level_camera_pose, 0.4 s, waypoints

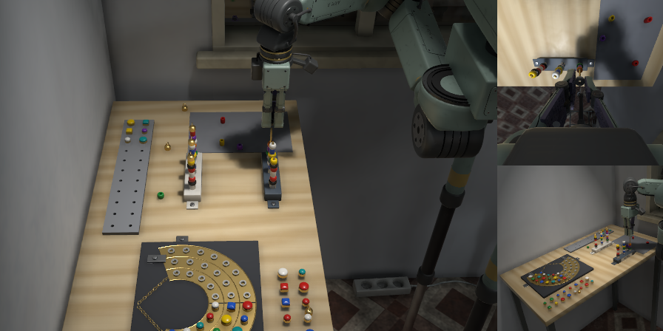R 64 794 1088, 0 100 0, -3 0 100, 15. Camera 1731, 1 65 76, 100 -2 0
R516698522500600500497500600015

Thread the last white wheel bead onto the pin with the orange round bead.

R516703522500600500497500600000
